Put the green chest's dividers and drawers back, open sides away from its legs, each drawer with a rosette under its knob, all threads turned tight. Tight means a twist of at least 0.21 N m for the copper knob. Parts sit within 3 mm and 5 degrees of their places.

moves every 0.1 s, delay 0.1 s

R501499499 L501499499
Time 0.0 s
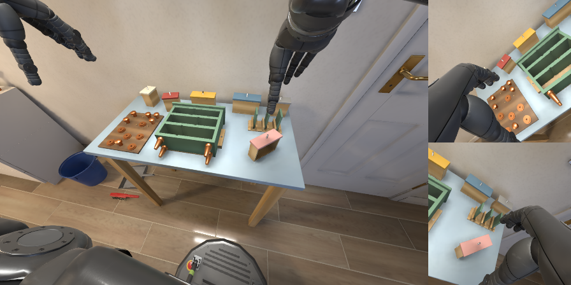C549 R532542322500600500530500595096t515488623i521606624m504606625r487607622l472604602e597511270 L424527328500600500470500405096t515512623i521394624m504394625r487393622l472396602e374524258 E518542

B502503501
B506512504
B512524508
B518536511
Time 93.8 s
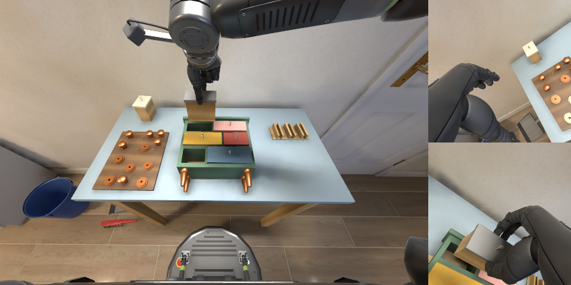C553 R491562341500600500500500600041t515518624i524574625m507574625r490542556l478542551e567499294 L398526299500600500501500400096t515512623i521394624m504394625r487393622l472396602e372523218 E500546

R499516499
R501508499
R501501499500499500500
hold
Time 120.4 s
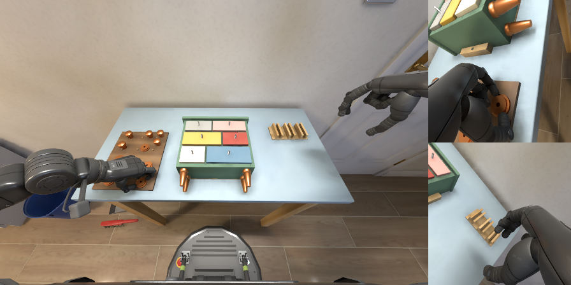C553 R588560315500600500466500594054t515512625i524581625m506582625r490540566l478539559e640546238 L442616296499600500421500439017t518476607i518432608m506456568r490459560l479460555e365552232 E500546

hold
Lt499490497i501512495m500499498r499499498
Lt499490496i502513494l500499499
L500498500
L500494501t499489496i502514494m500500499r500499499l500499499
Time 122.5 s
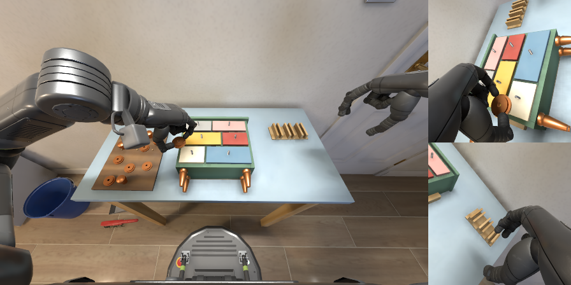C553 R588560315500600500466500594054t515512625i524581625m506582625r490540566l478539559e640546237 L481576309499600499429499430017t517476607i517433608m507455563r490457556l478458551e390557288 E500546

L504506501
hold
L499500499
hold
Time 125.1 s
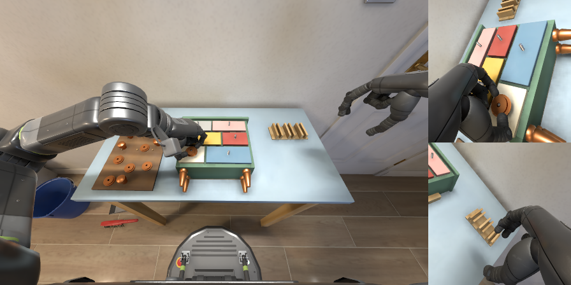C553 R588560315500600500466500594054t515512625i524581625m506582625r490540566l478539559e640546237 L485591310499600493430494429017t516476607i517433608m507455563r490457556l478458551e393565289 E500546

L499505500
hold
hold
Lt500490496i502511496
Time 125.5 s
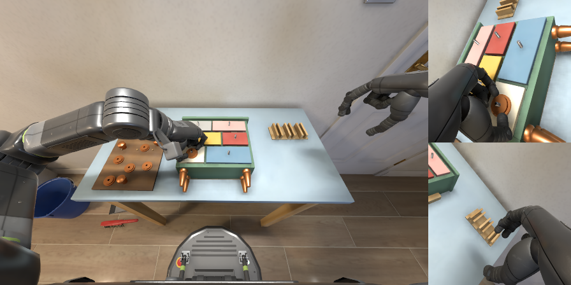C553 R588560315500600500466500594054t515512625i524581625m506582625r490540566l478539559e640546238 L485593311499600493430494429017t516476607i517433608m507455563r490457556l478458551e393566289 E500546

Lt500496499i501504499
Lt500501500i500499500
Lt500502500
Lt500503500i499497500
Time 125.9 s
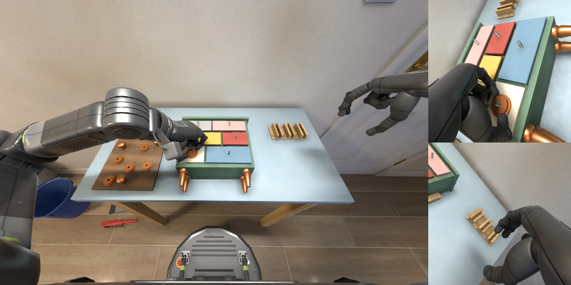C553 R588560315500600500466500594054t515512625i524581625m506582625r490540566l478539559e640546237 L485593311499600493430494429018t515477607i518433608m507455563r490457556l478458551e393566289 E500546

L499498499t500503500
L499492499t500505500i499492500m500500502r500501501l500501501e500492502
L499485500t499505500i499491500m500501506r500502504l500500503
L496479500500499500500t500504500i499494500r500501504l500501504
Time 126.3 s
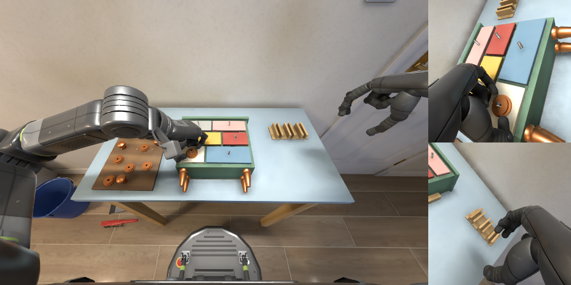C553 R588560315500600500466500594054t515512625i524581625m506582625r490540566l478539559e640546237 L485591310499600493430494429025t515481607i516427608m506456564r490458557l478459552e393565289 E500546

L492476500500498500500m500500506r500502504l502503504
L480481500501497500500t501500499m500500506r500501505l501502504
L469489500501495500500r500501505l501501504
L457496500502493499500m500500503r500499503
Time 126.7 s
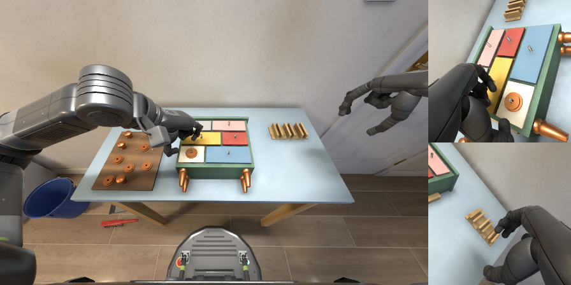C553 R588560315500600500466500594054t515512625i524581625m506582625r490540566l478539559e640546237 L480583311499600494432495427029t516484607i516423608m507456572r490460563l479461557e390560288 E500546

L449501500503491500500r500500502
L445507500503491500500r500500501l500500501
L447511500502491500500
L451518500502491500500
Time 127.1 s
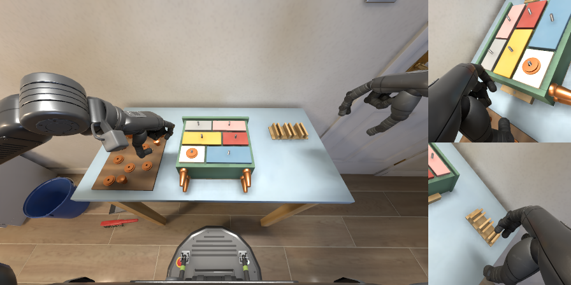C553 R588560315500600500466500594054t515512625i524581625m506582625r490540566l478539559e640546237 L460585311500600497442498419029t516483607i516423608m506456574r490460566l479461559e376559270 E500546

L458525500502493501500
L467534500501494501500
L478538500501496500500
L488534500
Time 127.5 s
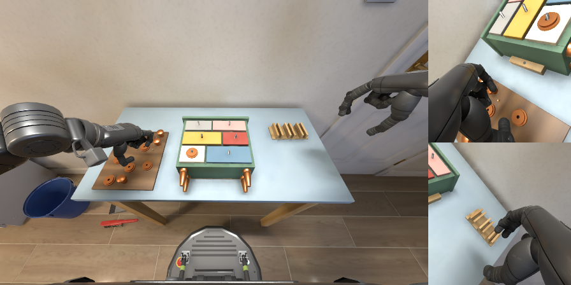C553 R588560315500600500466500594054t515512625i524581625m506582625r490540566l478539559e640546238 L444596311500600499450499413029t516483607i516423608m506456574r490460566l478461560e368557248 E500546

L495525500
L499513500
hold
hold
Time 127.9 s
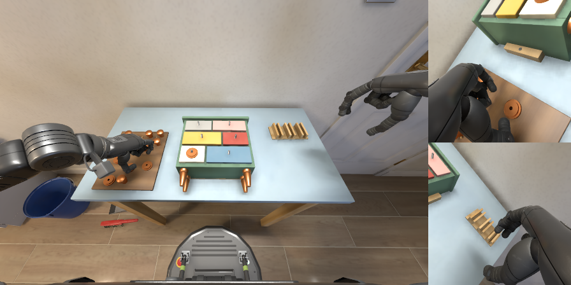C553 R588560315500600500466500594054t515512625i524581625m506582625r490540566l478539559e640546238 L442605311500600500451500413029t516483607i516423608m506456574r490460566l478461560e367557243 E500546

hold
hold
L500499501
L501499502
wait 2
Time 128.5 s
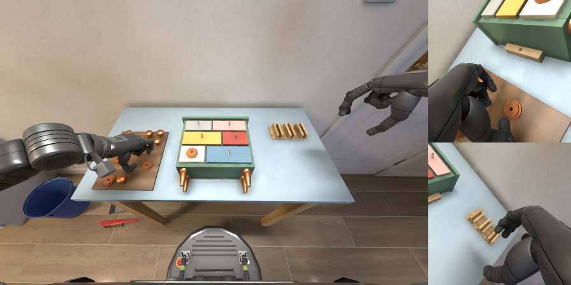C553 R588560315500600500466500594054t515512625i524581625m506582625r490540566l478539559e640546238 L442605311500600500451500413029t516483607i516423608m506456574r490460566l478461560e367558243 E500546

hold
L500505500
L500512499
L500519499
L500522500
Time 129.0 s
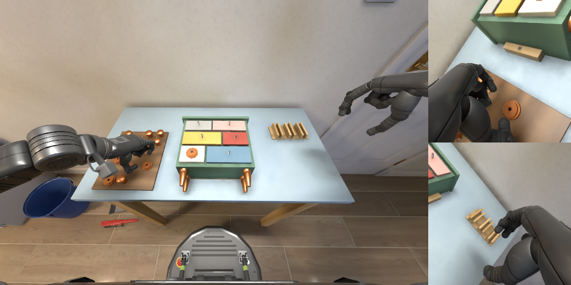C553 R588560315500600500466500594054t515512625i524581625m506582625r490540566l478539559e640546238 L442607311500600500451500413029t516483607i516423608m506456574r490460566l478461560e367558243 E500546

L499521500
L499517500
L500509500
hold
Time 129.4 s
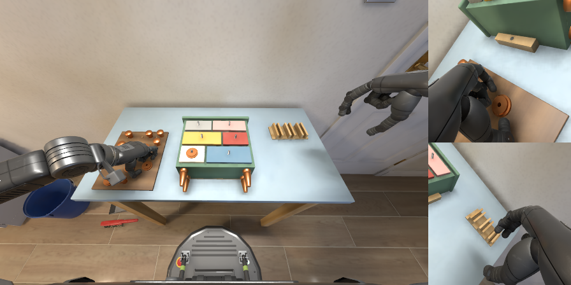C553 R588560315500600500466500594054t515512625i524581625m506582625r490540566l478539559e640546238 L442616311500600500451500413029t516483607i516423608m506456574r490460566l478461560e367560243 E500546

L500500500
L500500500500500501500
hold
hold
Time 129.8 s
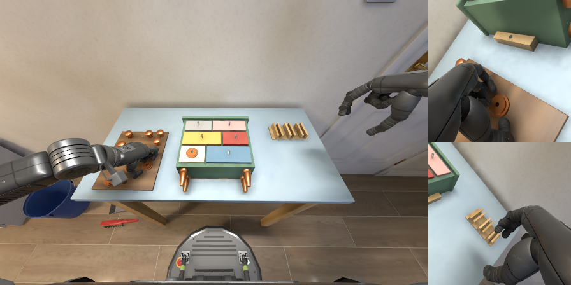C553 R588560315500600500466500594054t515512625i524581625m506582625r490540566l478539559e640546238 L442616311500600500451500413029t516483607i516423608m506456574r490460566l478461560e367561243 E500546

Li500500499
Lt501495500i501505500
hold
hold
Lt500497500i500505500
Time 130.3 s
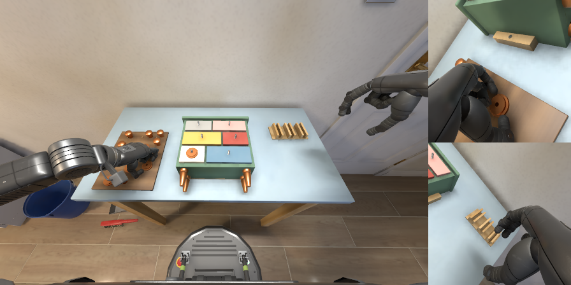C553 R588560315500600500466500594054t515512625i524581625m506582625r490540566l478539559e640546238 L442616311499600500451500413023t517479607i517427608m506456574r490460566l478461560e367561244 E500546

Li500505500
Li500505500
Lt500498500i500505500
Lt500499499i500502499
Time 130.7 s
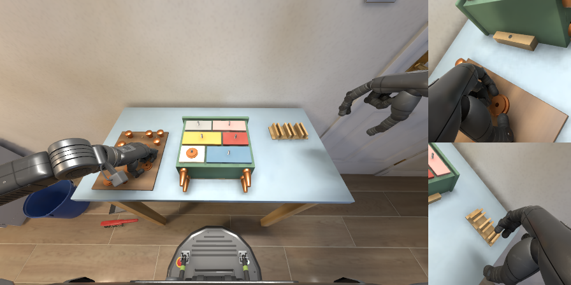C553 R588560315500600500466500594054t515512625i524581625m506582625r490540566l478539559e640546238 L442616311499600500451500413018t517477607i517432608m506456574r490460566l478461560e367561244 E500546

Lt500497498i500503498m500500499r500500498l501499499
Lt501495498i501505498m500500497l501499498
Lr500500497l501500498
Lt500495499i501506498m500500497l500500497
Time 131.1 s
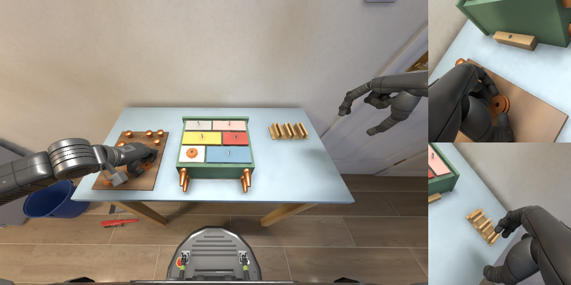C553 R588560315500600500466500594054t515512625i524581625m506582625r490540566l478539559e640546238 L442616311499600500451500413017t518476606i517432608m507456572r490460564l479460558e367561244 E500546

Li501507498m500500497r500499498
Lt499494498i501508497r500499498
hold
Lt499493498i502509497m500500498r500499498l500499498
Li502510496r500499498
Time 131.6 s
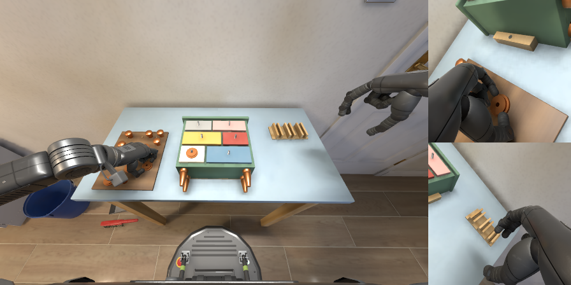C553 R588560315500600500466500594054t515512625i524581625m506582625r490540566l478539559e640546238 L442616311499600500451500413017t518476607i517432608m507456569r490459561l479460556e367561244 E500546

L499500500t499492497m500500498r500499498
L499496500t499491497i501511495l500500499
L499492500
L500486501t499490496i502512494m500499499r500500498l500499499
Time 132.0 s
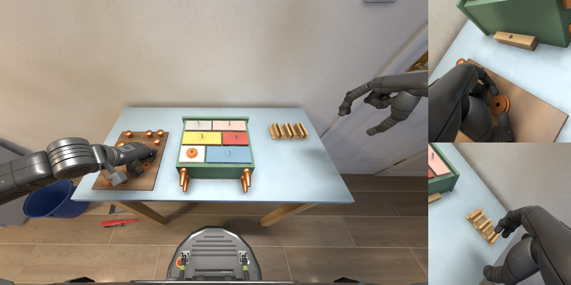C553 R588560315500600500466500594054t515512625i524581625m506582625r490540566l478539559e640546238 L442615311499600500451499413017t517476607i517432608m507456566r490458559l478460554e367560243 E500546

L501481501t500489495i502512494m500499498
L504468501500501500500t501487495i503514494l501499499
L507457502500502500500e501493509
L513450504500504500500t501486494i503515493m500500499r499499499l500500499e504494520
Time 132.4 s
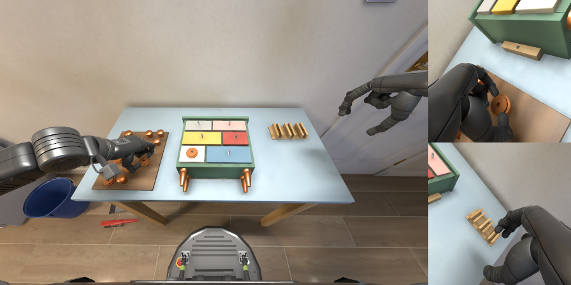C553 R588560315500600500466500594054t515512625i524581625m506582625r490540566l478539559e640546238 L443605311499600500450500413017t517476607i518432608m507455565r490458558l479458552e367559244 E500546

L519451506500506500500
L527456508499508500500
L533460510499510500500
L539467512500512500500
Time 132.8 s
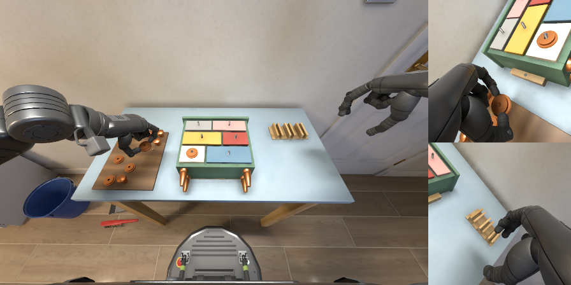C553 R588560315500600500466500594054t515512625i524581625m506582625r490540566l478539559e640546238 L452587314499600500442499418017t517476607i518433608m507455564r489457557l478459552e370558256 E500546

L544472513500513499500
L549479514500515499500
L551485514500516500500e539496549
L552491515500516500500
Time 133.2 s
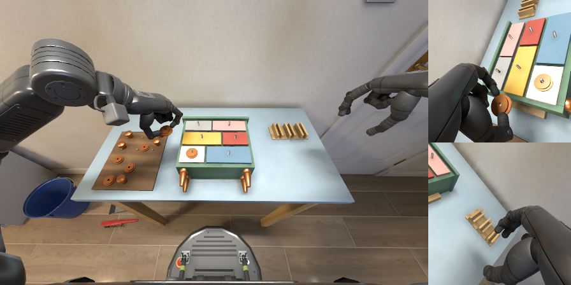C553 R588560315500600500466500594054t515512625i524581625m506582625r490540566l478539559e640546238 L471576320500600500427500432017t517476607i518433608m507455564r489457557l478459552e382559278 E500546

L550494514500515500500
L541498511500512499500
L528501508501508499500
L514507504501505499500
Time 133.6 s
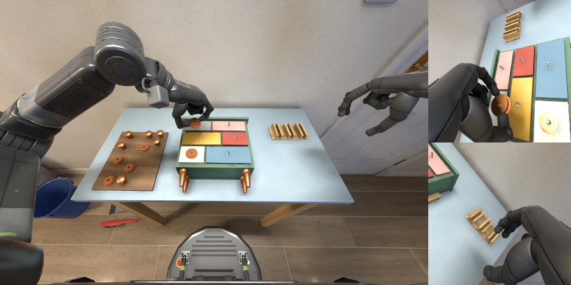C553 R588561315500600500466500594054t515512625i524581625m506582625r490540566l478539559e640546237 L489575325499600499415499447017t517476607i518433608m507455564r489457557l478459552e398558295 E500546

L504511501
L500509499
L499503499
hold
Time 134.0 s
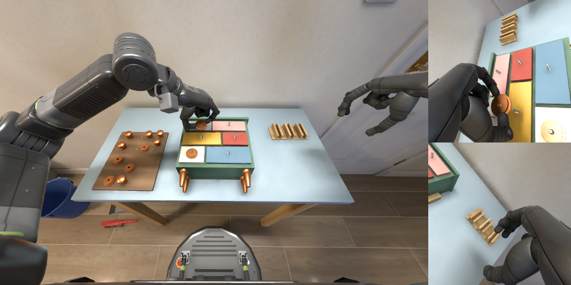C553 R588560315500600500466500594054t515512625i524581625m506582625r490540566l478539559e640546237 L492578326500600500414500450017t517476607i518433608m507455564r489457557l478459552e401560297 E500546

hold
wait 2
L498499498
L498499498
hold
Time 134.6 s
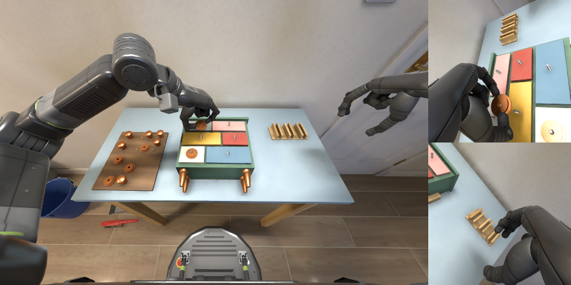C553 R588560315500600500466500594054t515512625i524581625m506582625r490540566l478539559e640546237 L492578326500600500414500450017t517476607i518433608m507455564r489457557l478459552e401560296 E500546

hold
L498507500498500500500
L498516500496500500500t502486494m500500499r500499499l500500499
L498521500495500500500
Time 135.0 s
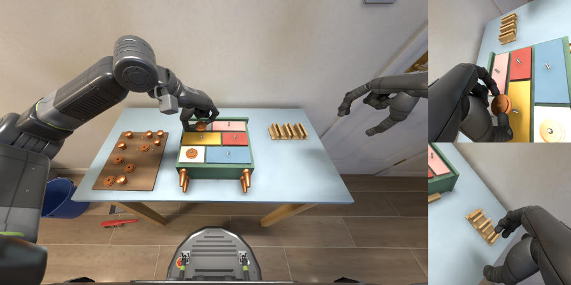C553 R588560315500600500466500594054t515512625i524581625m506582625r490540566l478539559e640546237 L492580326500600498414499450017t517476607i518433608m507455564r489457557l478459552e401561296 E500546

L498519500496500499500
L498514500
L499510499499500500500
L499508499
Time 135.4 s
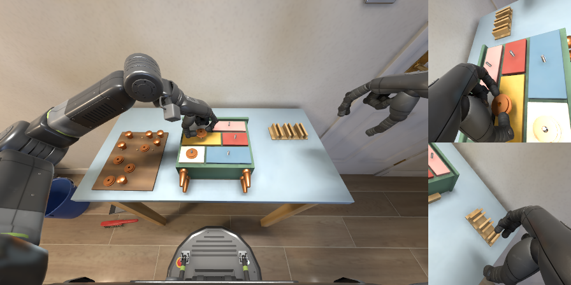C553 R588560315500600500466500594054t515512625i524581625m506582625r490540566l478539559e640546237 L491588326500600493414497450017t518476607i518433608m507455563r490456556l478459551e400565295 E500546

L499506499
L499503499
hold
hold
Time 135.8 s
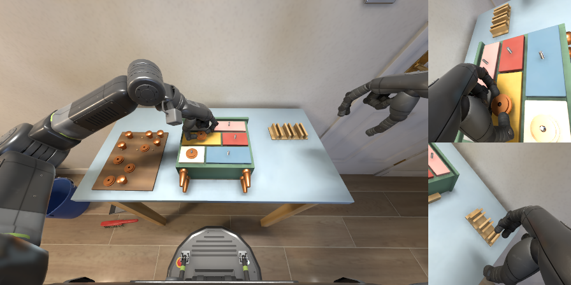C553 R588560315500600500466500594054t515512625i524581625m506582625r490540566l478539559e640546237 L491590326500600493414496450017t518476607i518433608m507455563r490456556l478459551e400567295 E500546

L499504499
L499508500
L498508500
L498504500
L499501499
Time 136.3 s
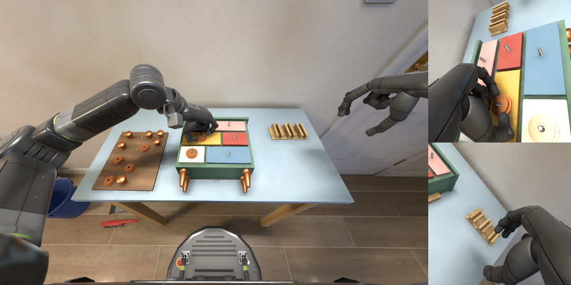C553 R588560315500600500466500594054t515512625i524581625m506582625r490540566l478539559e640546237 L491593326500600493414496450017t518476607i518433608m507455563r490456556l478459551e400568294 E500546

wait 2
L499500499
Lt501489496i501511496
Lt500496499i500504499
L499500499500499500500t500501500i500499500
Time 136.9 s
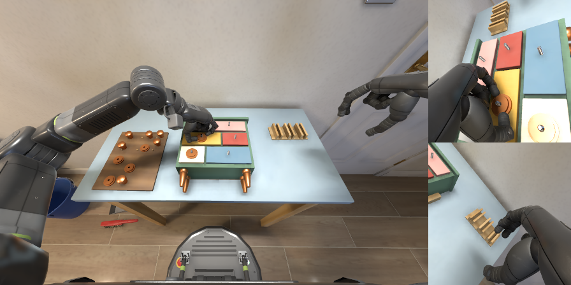C553 R588560315500600500466500594054t515512625i524581625m506582625r490540566l478539559e640546237 L491593326500600493414496450017t518476607i518433608m507455563r490456556l478459551e400568294 E500546

Lt500502500
L499500499500500500500t500503500i500497500
Lt500503500i500497500
L499497499t499505500i499493500m500501502r500501502l500500501
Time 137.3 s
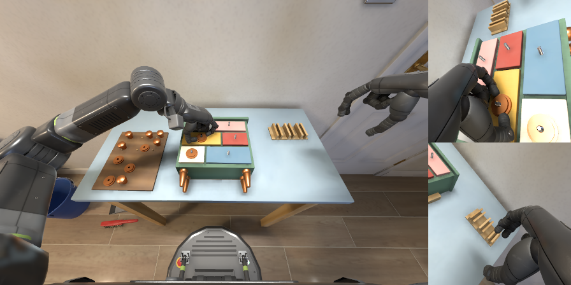C553 R588560315500600500466500594054t515512625i524581625m506582625r490540566l478539559e640546237 L491593326500600493414496449020t518478607i518432608m507455563r490456556l478459551e400569294 E500546

L499492499t498505500i498492500m500501506r500502503l501501504
L498485499m500502507r500502507l501501503
L496479499t499501499m500501507r500501504l501502505e498486502
L492477498m500500505r500500504l500500503
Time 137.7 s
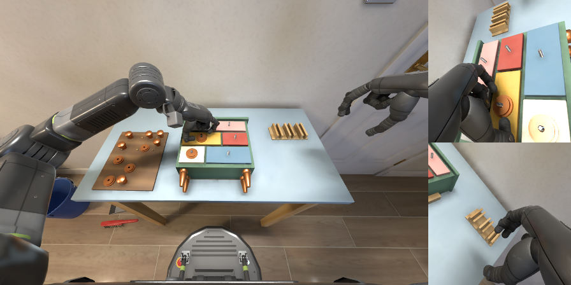C553 R588560315500600500466500594054t515512625i524581625m506582625r490540566l478539559e640546237 L491591326500600493414496449028t516483607i517423608m507457568r490458560l478459554e400567294 E500546

L481482495501502500500m500499504r500500502l500500503
L469490491501504500500r500500502
L457497488501505500500r500500502l501500502
L450499487501506500500
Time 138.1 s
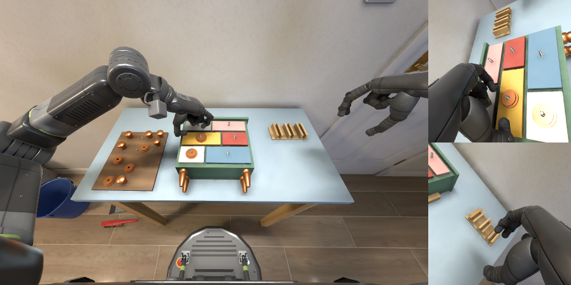C553 R588560315500600500466500594054t515512625i524581625m506582625r490540566l478539559e640546237 L484584324500600494413497452029t516483607i516422608m507457574r490459564l478460558e394563291 E500546

L447501486501506500500r500501501
L447502486502506500500l500501501
L447504486502506500500r500501501
L447505486501507500500
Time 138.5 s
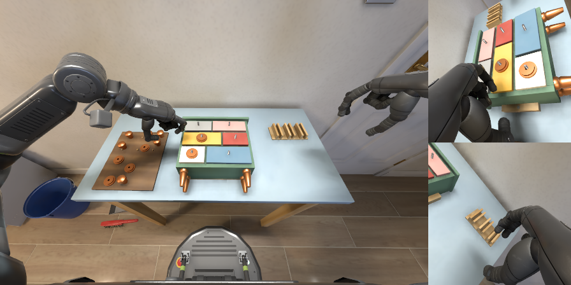C553 R588560315500600500466500594054t515512625i524581625m506582625r490540566l478539559e640546237 L464584319500600496409498459029t516483607i516422608m507456574r490459566l479460559e380563275 E500546

L449508487501506500500
L449512487501506500500
L451518487501506500500
L456523489501505500500
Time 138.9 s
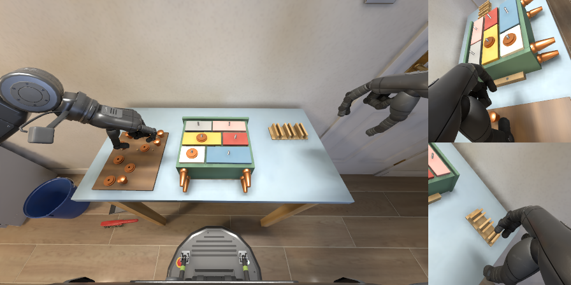C553 R588560315500600500466500594054t515512625i524581625m506582625r490540566l478539559e640546238 L443588313500600499406499467029t516483607i516422608m507456574r490460566l478461560e370560254 E500546

L466529491501504500500
L475533494500503500500
L486530497500502500500
L494523499
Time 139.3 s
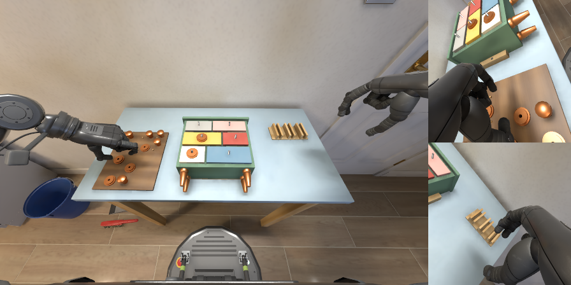C553 R588560315500600500466500594054t515512625i524581625m506582625r490540566l478539559e640546238 L428599310500600500404500473029t516483607i516422608m507456574r490460566l478461560e366556240 E500546

L499512500
hold
L500500500
hold
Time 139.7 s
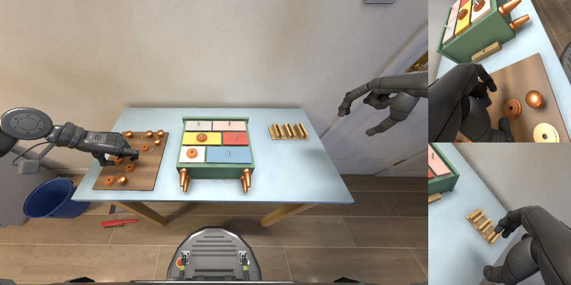C553 R588560315500600500466500594054t515512625i524581625m506582625r490540566l478539559e640546238 L427606309500600500404500473029t516483607i516422608m507456574r490460566l478461560e366556238 E500546

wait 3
L501499501
L502500501
hold
hold
L500499500
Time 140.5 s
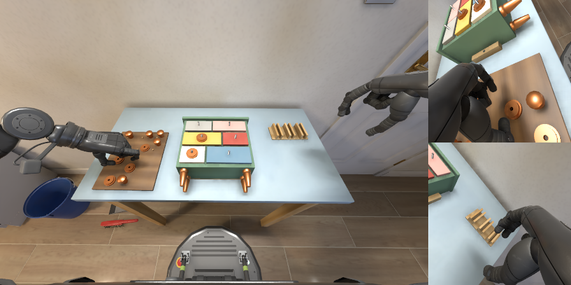C553 R588560315500600500466500594054t515512625i524581625m506582625r490540566l478539559e640546238 L427606309500600500404500473029t516483607i516422608m507456574r490460566l478461560e366556239 E500546

hold
L500502500
L500508500500501500500
L500515500
L500520500
L500521500
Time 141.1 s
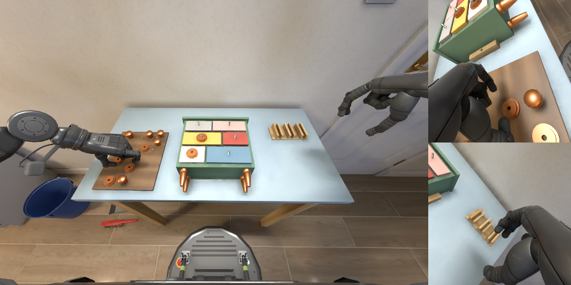C553 R588560315500600500466500594054t515512625i524581625m506582625r490540566l478539559e640546238 L427609309500600500403500474029t516483607i516422608m507456574r490460566l478461560e366557239 E500546

L500519500
L500512500
L500505500
hold
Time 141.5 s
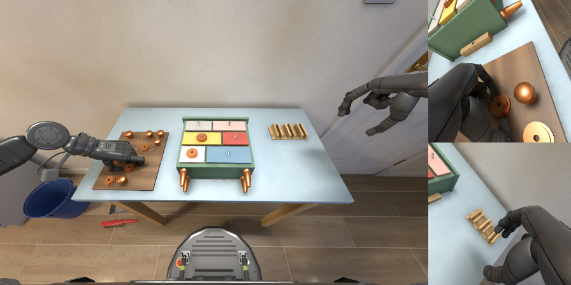C553 R588560315500600500466500594054t515512625i524581625m506582625r490540566l478539559e640546238 L427616309500600500403500474029t516483607i516422608m507456574r490460566l478461560e366558240 E500546

hold
Lt500498500i500503500
Lt501495500i501505500
hold
Lt501496500i501505500
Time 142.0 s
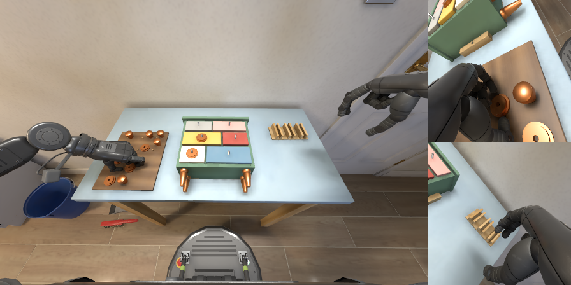C553 R588560315500600500466500594054t515512625i524581625m506582625r490540566l478539559e640546238 L427617309500600500403500474026t516481607i516425608m507456574r490460566l478461560e366558240 E500546

Li500505500
Li500505500
Lt500499500i500505500
Lt500497500i501505500
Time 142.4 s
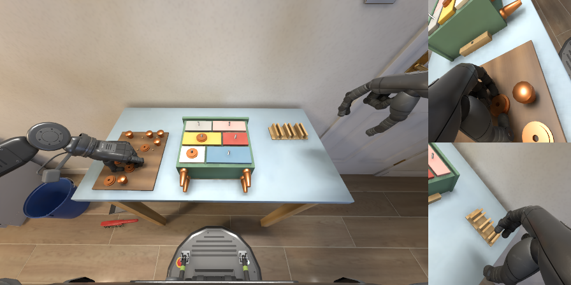C553 R588560315500600500466500594054t515512625i524581625m506582625r490540566l478539559e640546238 L427617309500600500403500474019t517477607i517431608m507456574r490460566l478461560e366558240 E500546

Lt500498499i501502499
Lt500493497i501506497m500500497r500500497l501500498
Lt501488495i502511494
Lt501487495i502512494m500500497r500500497l501499497
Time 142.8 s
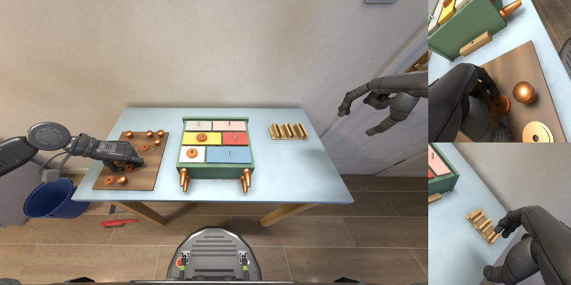C553 R588560315500600500466500594054t515512625i524581625m506582625r490540566l478539559e640546238 L427617309500600500403500474017t517477607i518433608m507456573r490460566l478461559e366558240 E500546

Lt501486495i502514494m500500497r500500497l501499497
Lm500500497r500500497
Lm500500497r500500497l500500498
Lm500500497r500500497l500500498
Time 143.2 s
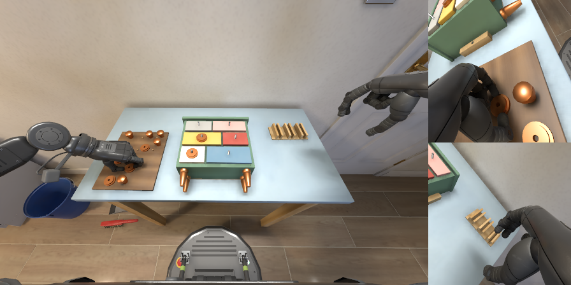C553 R588560315500600500466500594054t515512625i524581625m506582625r490540566l478539559e640546238 L427617309500600500403500474017t517476607i517433608m507456569r490460562l479460555e366558240 E500546

hold
Lt502486494m500500497r500499497l500499498
hold
hold
